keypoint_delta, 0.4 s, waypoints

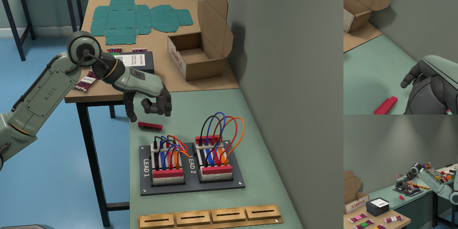R -55 576 702, 10 99 -1, 99 -10 13, 50, tips 20 9 149, 20 103 150, 8 52 90, -13 48 79. Base. Camera 633, 0 64 77, 100 -1 0

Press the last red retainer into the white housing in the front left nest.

R508501499477496521486506479t500500500i500500500m500500500r500500500 B500500500
